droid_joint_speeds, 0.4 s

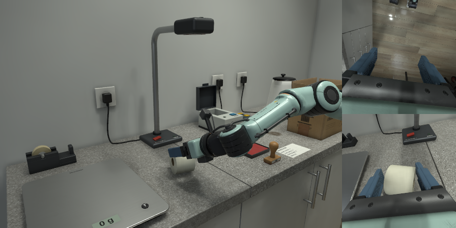R joints 18 48 11 52 -97 74 -75, 514 -556 82, 6 -91 -42, -100 -6 0, 72. L joints -50 19 -5 67 -19 102 42, 297 -5 303, 0 0 -100, 0 100 0, 94. Torso joints 286. Camera 936 14 403, -53 -80 -28, -83 56 -1

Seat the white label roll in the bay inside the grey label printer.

[0.00, 0.01, 0.00, -0.03, 0.01, 0.00, -0.02, 0.45, 0.00, 0.00, 0.00, 0.00, 0.00, 0.00, 0.00, 0.00, 0.000]
